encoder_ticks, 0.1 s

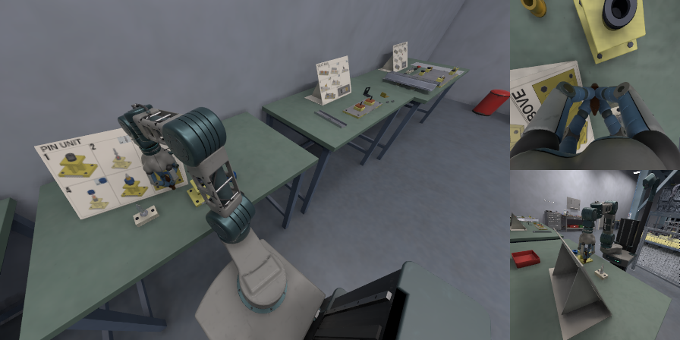R joints 13 -21 6 105 0 70 -98, 559 8 97, -1 0 -100, -27 96 0, 9, tips 0 -13 156, 12 0 156, 0 15 157, -15 0 157. Torso joints 515. Base. Camera -5 104 628, 47 -51 -72, -74 -68 0
2197,1811,2111,3238,2052,2849,934,9,0,-13,156,12,0,156,0,15,157,-15,0,157,515,0,0,2048

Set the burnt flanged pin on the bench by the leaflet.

2198,1806,2134,3280,2049,2778,941,0,0,13,138,-25,0,125,-1,-26,124,25,0,124,515,0,0,2048
